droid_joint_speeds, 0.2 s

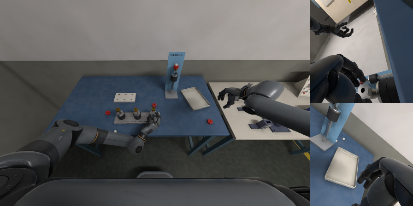R joints -19 94 -2 124 55 -41 47, 501 -400 223, 0 1 -100, 100 0 0, 43, tips 16 17 123, 26 77 124, 6 76 124, -13 40 67. L joints 44 35 -109 77 -86 -77 83, 491 12 90, 100 1 1, 0 91 -41, 35, tips 17 -21 123, 26 -72 124, 6 -72 124, -13 -41 66. Torso joints 799. Base. Head 0 52. Camera 126 0 697, 62 0 -79, 0 -100 0

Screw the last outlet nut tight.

[0.02, 0.00, -0.01, 0.00, 0.00, 0.00, 0.00, 0.55, 0.000, 0.000, 0.000, 0.000, 0.000, 0.000, 0.000, 0.000, 0.000, 0.000, 0.000, 0.000, 0.00, -0.01, 0.00, -0.02, 0.00, 0.01, 0.01, 0.75, 0.000, 0.001, 0.000, 0.000, -0.016, 0.000, 0.000, -0.016, 0.000, 0.000, 0.000, 0.000, 0.000, 0.000, 0.000, 0.00, 0.00, 0.00]
